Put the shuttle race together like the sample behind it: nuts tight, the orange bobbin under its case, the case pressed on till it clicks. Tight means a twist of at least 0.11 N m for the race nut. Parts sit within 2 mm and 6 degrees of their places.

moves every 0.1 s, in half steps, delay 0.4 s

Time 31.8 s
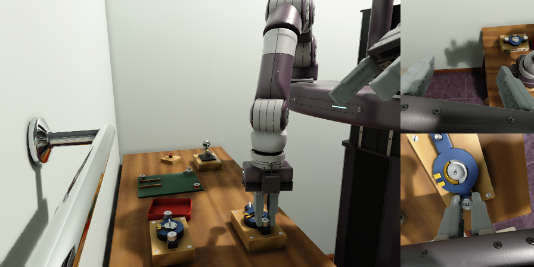C514 R535583396500600500600500501016e554473437 L556511355425563481494522597094e614417402

R502500504500620500500
R502500504500620500500
R502500504500620500500
R502500504500620500500
R502500504498618500500
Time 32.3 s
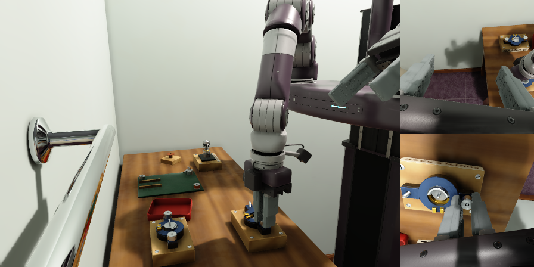C514 R535583396500600501538501408016e554473437 L556511355425563481494522597094e614417402

R502500502498618500500
R502500502500618500500
R500500502500620500500
R500500502500618500500
R500500502500604500510
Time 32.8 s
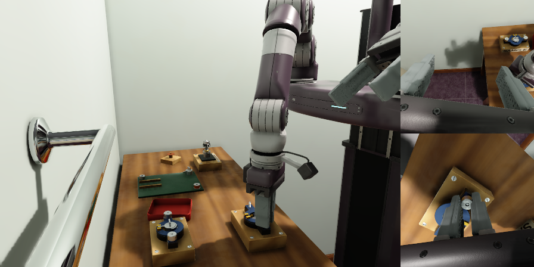C514 R535583396500600500437500423016e553473437 L556511355425563481494522597094e614417402

R500500504500522500507
R500500504500432500500
R502498502500386500500
R502498502500378500500
R502498502500376500500
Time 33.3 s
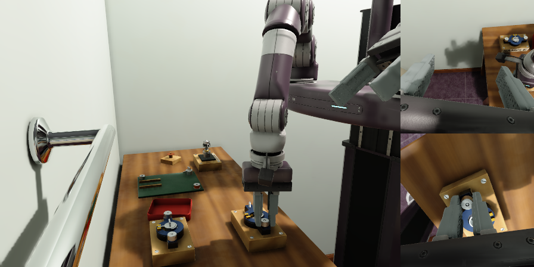C514 R535583396501600501400501508026e553473437 L556511355425563481494522597094e614417402

R500498502500376500500
R500498502500376500500
R500498502500376500500
R500498502500376500500
R502498502500378500500
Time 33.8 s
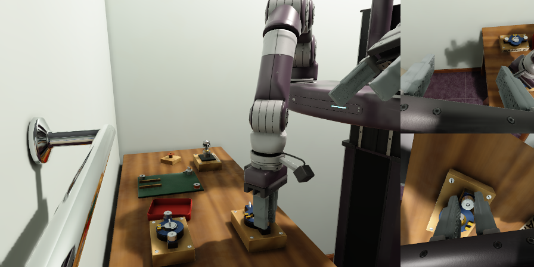C514 R535583397500600501440501420023e553474437 L556511355425563481494522597094e614417402

R502498502502376500500
R502498502502376500500
R500498502500378500500
R500498502500376500500
R500498502500378500500
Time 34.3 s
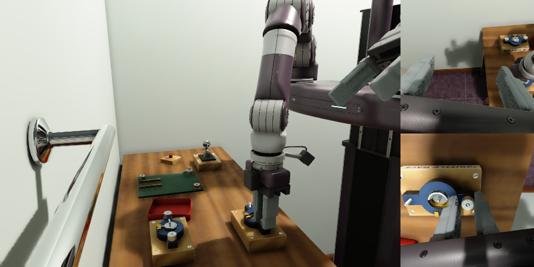C514 R535583396500600500547500412023e554473437 L556511355425563481494522597094e614417402

R502498502500376500500
R502500504500376500500
R500500504502378500500
R500498502502378500500
R500498500500376500500
